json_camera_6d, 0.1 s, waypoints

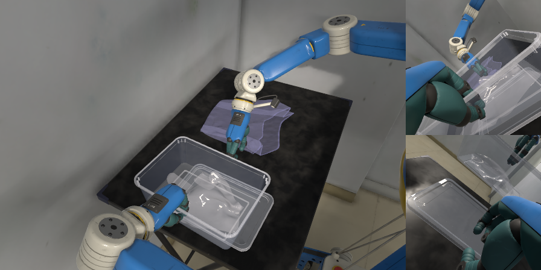R 106 62 900, 6 83 56, -51 51 -70, 16, tips 17 25 106, 17 68 108, 6 44 74. L -48 169 637, 20 46 87, -41 84 -35, 0, tips 15 -41 124, 21 -52 126, 5 -55 125. Base. Camera 727, -2 -74 -67
{"right": {"position": [0.106, 0.062, 0.900], "rotation": [0.858, 0.242, -0.453, -0.510, 0.505, -0.696], "gripper": 0.016, "thumb": [0.017, 0.025, 0.106], "index": [0.017, 0.068, 0.108], "middle": [0.006, 0.044, 0.074]}, "left": {"position": [-0.048, 0.169, 0.637], "rotation": [0.891, 0.286, -0.352, -0.409, 0.842, -0.352], "gripper": 0.000, "thumb": [0.015, -0.041, 0.124], "index": [0.021, -0.052, 0.126], "middle": [0.005, -0.055, 0.125]}, "base": [0.000, 0.000, 0.000]}

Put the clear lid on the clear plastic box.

{"right": {"position": [0.092, 0.099, 0.900], "rotation": [0.861, 0.241, -0.448, -0.506, 0.502, -0.701], "gripper": 0.015, "thumb": [0.018, 0.026, 0.106], "index": [0.017, 0.069, 0.108], "middle": [0.006, 0.043, 0.074]}, "left": {"position": [-0.052, 0.173, 0.630], "rotation": [0.891, 0.286, -0.353, -0.411, 0.839, -0.356], "gripper": 0.000, "thumb": [0.022, -0.065, 0.114], "index": [0.020, -0.036, 0.119], "middle": [0.005, -0.047, 0.121]}, "base": [0.000, 0.000, 0.000]}
